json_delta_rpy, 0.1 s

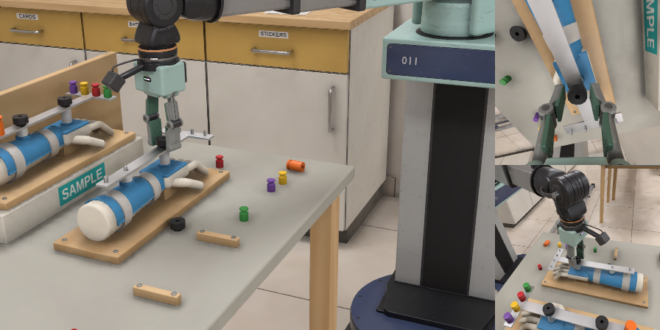R 668 -358 96, 0 0 -100, -30 -95 0, 34. Camera 1678 291 516, -84 -41 -37, -43 90 -2

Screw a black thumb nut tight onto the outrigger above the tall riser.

{"arm": {"rotation": {"roll": 0.0, "pitch": 0.0, "yaw": 8.5}}}
